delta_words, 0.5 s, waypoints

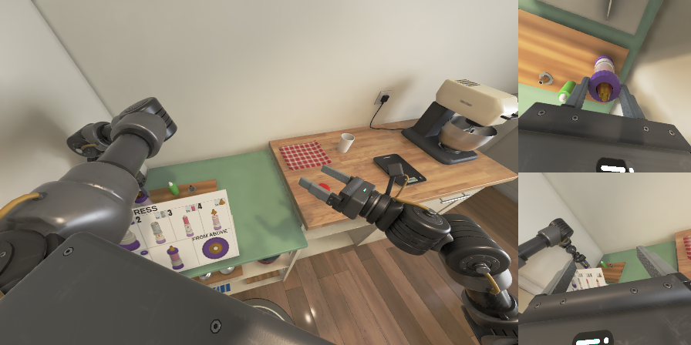R 144 327 287, -71 7 70, 68 33 66, 110. L -507 606 417, 0 100 -1, -95 0 -31, 54. Camera 1615, 0 74 67, 100 0 0

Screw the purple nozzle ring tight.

R away 1 tipaway 0 L away 1 ccw 47 open 11
